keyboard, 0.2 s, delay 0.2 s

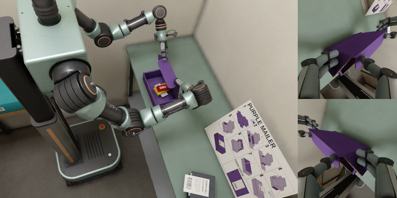R 249 956 625, -20 77 61, 63 58 -52, 49, tips 0 -37 145, 12 28 146, -12 30 146. L 180 957 828, 22 77 -60, -17 -57 -80, 49, tips 0 37 145, 12 -28 146, -12 -29 146. Base. Camera 1136, 8 86 50, 100 -10 0

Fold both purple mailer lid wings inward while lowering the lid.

R> a5 f3 w1 i1 e2 j6 x7 L> a3 f3 s3 k5 q2 j5 x18
